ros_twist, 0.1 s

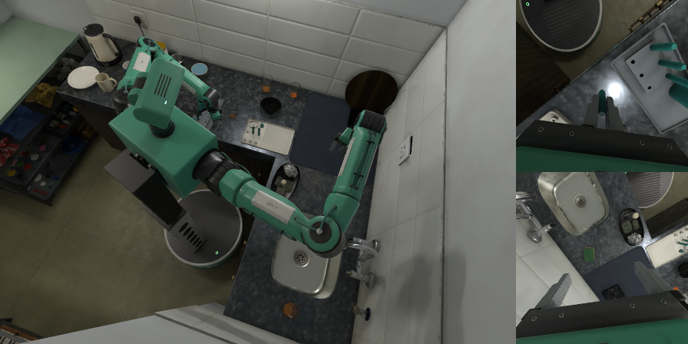R 429 -547 1362, 0 0 -100, 0 100 0, 110. L 426 169 948, 0 0 -100, 46 89 0, 12. Base. Camera -169 -551 2223, 35 23 -91, 62 -79 4

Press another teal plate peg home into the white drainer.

right_twist: {linear: {x: 0.000, y: 0.000, z: 0.000}, angular: {x: 0.00, y: 0.00, z: 0.00}}
right_gripper: {position: 0.110}
left_twist: {linear: {x: 0.083, y: -0.229, z: 0.002}, angular: {x: 0.00, y: 0.00, z: 0.00}}
left_gripper: {position: 0.000}
cmd_vel: {linear: {x: 0.000, y: 0.000}, angular: {z: 0.00}}
